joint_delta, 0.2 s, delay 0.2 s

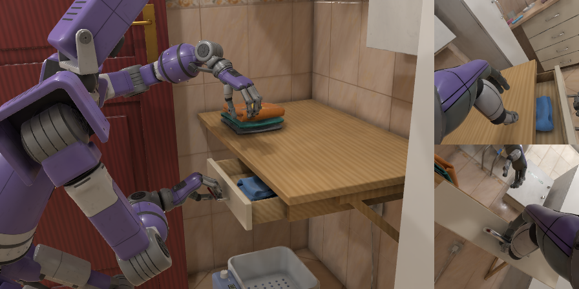R joints 62 6 -92 97 -71 -86 91, 447 135 708, 86 10 -50, 50 6 86, 0, tips 14 41 123, 22 48 123, 4 47 122, -12 46 121. L joints 107 66 -54 104 104 -64 -21, 547 211 917, 11 -17 -98, -56 80 -20, 49, tips 15 -15 124, 21 -79 125, 4 -79 125, -13 -79 122. Torso joints 257. Base. Camera 254 -1026 1268, 16 93 -33, 98 -19 -5

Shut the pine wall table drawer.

R529488538457530546518500t504523489i498491496m501498498r500499499 L500500500500499500499501t500501500i500499500m500500500r500500500 B500500500
